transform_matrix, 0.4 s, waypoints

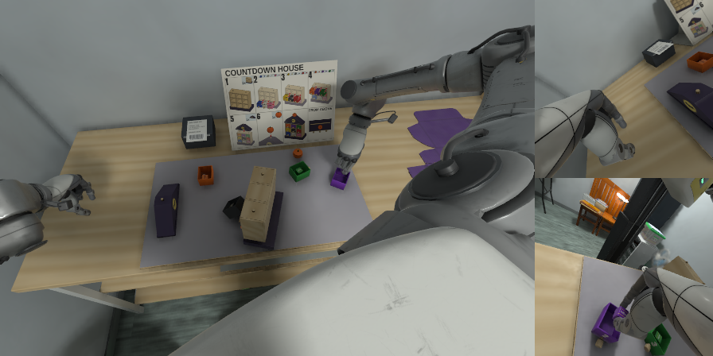R 389 -539 93, 0 0 -100, -51 86 0, 8, tips 16 33 134, 17 66 135, 7 48 67, -11 47 60. L 673 193 142, 0 0 -100, -91 42 0, 18, tips 15 -27 134, 16 -75 135, 7 -47 80, -11 -43 71. Base. Head -33 55. Camera 116 -41 757, 47 -31 -82, -55 -84 0
right matrix: -0.862 -0.507 0.000 0.389 -0.507 0.862 -0.003 -0.539 0.001 -0.002 -1.000 0.093; gripper: 0.008; thumb: 0.016 0.033 0.134; index: 0.017 0.066 0.135; middle: 0.007 0.048 0.067; ring: -0.011 0.047 0.060
left matrix: -0.417 -0.909 0.002 0.673 -0.909 0.417 0.003 0.193 -0.003 -0.001 -1.000 0.142; gripper: 0.018; thumb: 0.015 -0.027 0.134; index: 0.016 -0.075 0.135; middle: 0.007 -0.047 0.080; ring: -0.011 -0.043 0.071
base: 0.000 0.000 0.000
head: -0.582 0.962

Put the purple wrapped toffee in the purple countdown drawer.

right matrix: -0.859 -0.512 0.004 0.390 -0.512 0.859 0.001 -0.537 -0.004 -0.002 -1.000 0.093; gripper: 0.000; thumb: 0.017 0.043 0.131; index: 0.019 0.056 0.132; middle: 0.007 0.048 0.068
left matrix: -0.424 -0.906 0.003 0.673 -0.906 0.424 0.000 0.194 -0.001 -0.003 -1.000 0.142; middle: 0.007 -0.046 0.079; ring: -0.011 -0.043 0.070
